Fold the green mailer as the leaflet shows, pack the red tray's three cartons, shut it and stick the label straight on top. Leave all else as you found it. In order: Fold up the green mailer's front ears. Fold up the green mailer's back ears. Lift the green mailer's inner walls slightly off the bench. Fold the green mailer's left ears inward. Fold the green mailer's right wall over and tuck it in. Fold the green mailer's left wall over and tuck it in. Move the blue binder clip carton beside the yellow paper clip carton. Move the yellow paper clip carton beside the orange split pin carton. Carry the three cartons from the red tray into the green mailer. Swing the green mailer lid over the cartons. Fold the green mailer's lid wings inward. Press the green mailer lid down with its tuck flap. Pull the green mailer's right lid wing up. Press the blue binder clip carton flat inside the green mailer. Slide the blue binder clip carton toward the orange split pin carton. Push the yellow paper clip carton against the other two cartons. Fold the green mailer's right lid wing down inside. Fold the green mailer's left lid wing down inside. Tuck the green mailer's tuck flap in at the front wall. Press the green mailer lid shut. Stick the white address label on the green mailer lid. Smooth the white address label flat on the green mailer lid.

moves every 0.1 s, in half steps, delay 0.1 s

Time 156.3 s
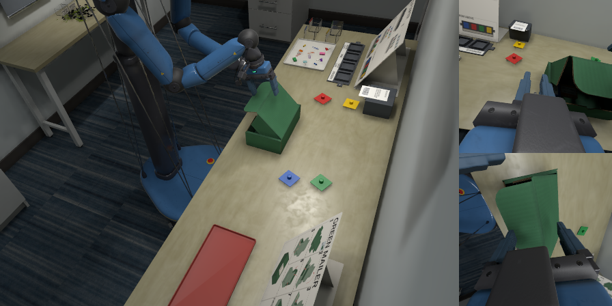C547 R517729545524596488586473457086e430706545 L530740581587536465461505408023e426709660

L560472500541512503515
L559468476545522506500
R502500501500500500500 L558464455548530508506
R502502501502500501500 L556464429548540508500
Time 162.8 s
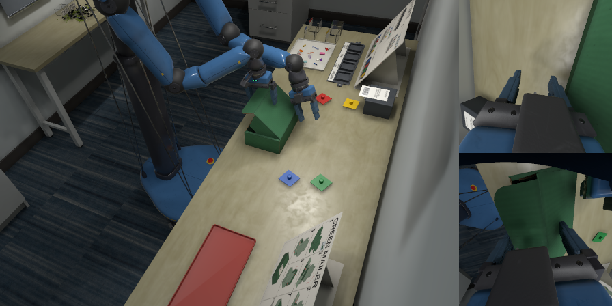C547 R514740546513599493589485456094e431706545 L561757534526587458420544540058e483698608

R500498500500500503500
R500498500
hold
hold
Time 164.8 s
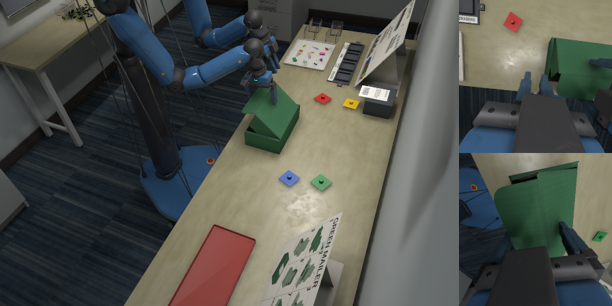C547 R514739546512599493589486456094e431706545 L528727579535593488456505410020e455712630

L452534502495464512500
L480516502498484506500
hold
hold
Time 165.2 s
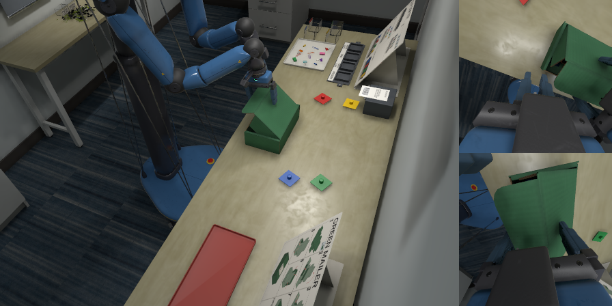C547 R514739546512599493589486456094e431706545 L519733579531595493477500403020e449713634

hold
hold
hold
L500500497
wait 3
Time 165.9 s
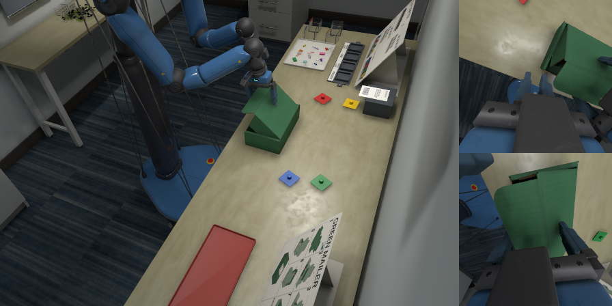C547 R514739546512599493589486456094e431706545 L519734579531595493477500403020e449713634

R511480493497500495500
R521462487495500488500
R527456486493500486500
R530456486493500486500
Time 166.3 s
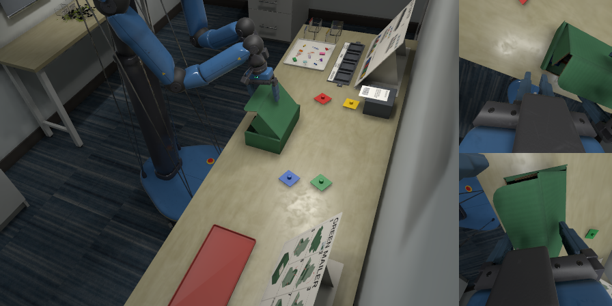C547 R518733543519598490587478457094e433705545 L519734579531595493477500403020e449713634

R531458484493500486500
R528458482493500484500
R505450478491500482500
R479442472494502482493
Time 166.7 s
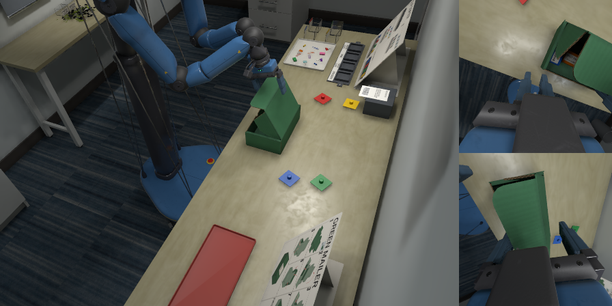C547 R523722540531594484584466458094e434705545 L519734579531595493477500403020e449713634

R462450458504510485500 L500498500
R454466446517520488481
R451482431535530492500
R447494420548538496469
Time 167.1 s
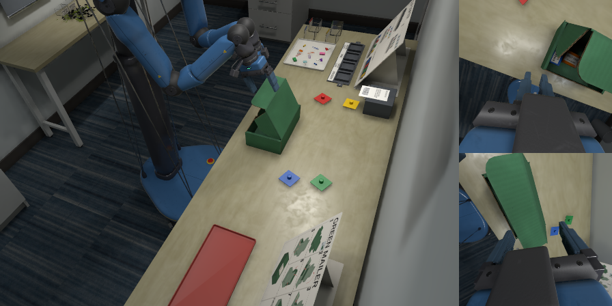C547 R513714528537592492574465442084e427707539 L519733579531595493477500403020e450713634

R445498416554542495500
R445498416554542495481
R447496420552538497500
R453496428547536497500
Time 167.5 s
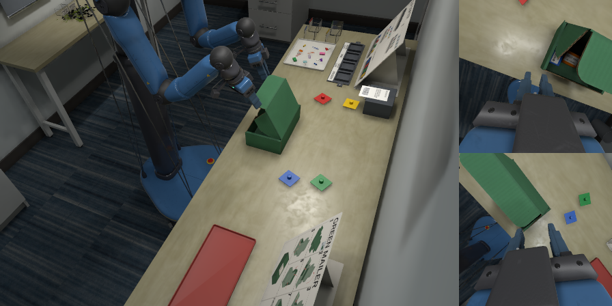C547 R501714509542589518550494413051e420709529 L519733579531595493477500403020e450713634

R470498454530524499500
R488498483511510499500
R498500496
hold
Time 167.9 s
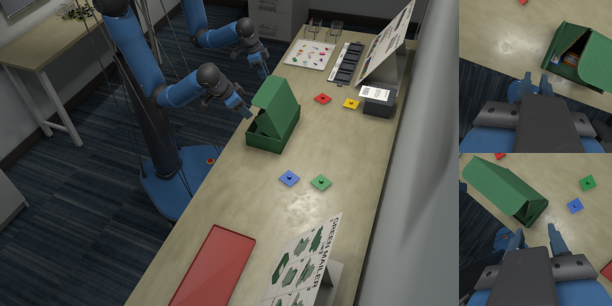C547 R497713503546585525539506408051e418709527 L519733579531595493477500403020e449713634

hold
hold
hold
hold
